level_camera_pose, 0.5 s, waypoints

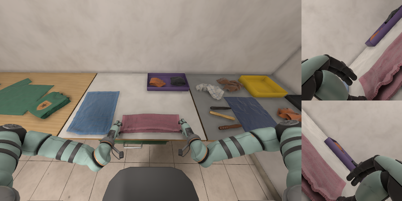R 181 563 281, -7 84 53, -11 -54 84, 32, tips 13 17 104, 17 62 105, 3 62 105. L -183 562 269, 5 84 54, -8 54 -84, 32, tips 13 -17 104, 17 -61 105, 3 -62 105. Base. Head 0 45. Camera 1437, 0 75 66, 100 0 0
R545641320493584553489446584032t500500500i500500500m500500500 L454641317505584554492554416032t500500500i500500500m500500500 B500500500 E500500

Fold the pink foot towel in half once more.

R547630322492595530475469592032i500501500 L453630320505595531482531407032i500499500
